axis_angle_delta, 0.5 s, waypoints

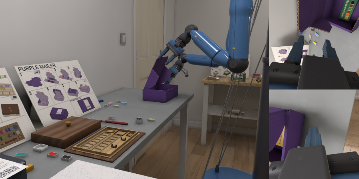R 538 -183 66, 43 38 -82, 30 -92 -26, 0. L 467 115 262, 70 1 -72, -72 7 -69, 46. Base. Camera 20 1516 361, 41 -89 -19, -91 -41 0

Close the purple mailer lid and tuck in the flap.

right position: 7.4 2.4 4.6; rotation: 0.70 0.70 -0.10 31.5
left position: 1.3 -11.1 3.4; rotation: -0.74 0.42 -0.53 15.2
